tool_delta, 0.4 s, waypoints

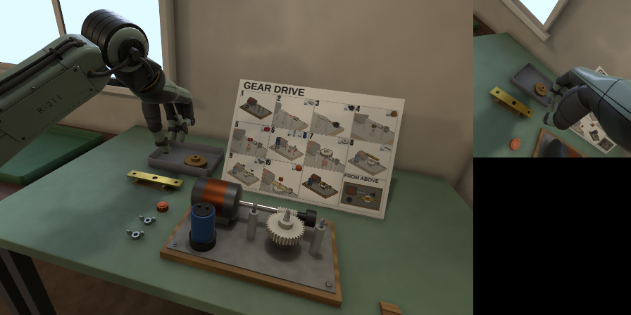R -136 258 545, 11 99 8, 25 -10 96, 37, tips 19 28 149, 31 84 150, 8 84 149, -13 49 80. Camera 410, 3 47 88, 100 -7 0

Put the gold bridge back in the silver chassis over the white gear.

R555515552512509501501t500500500i500498500m500499500r500500500
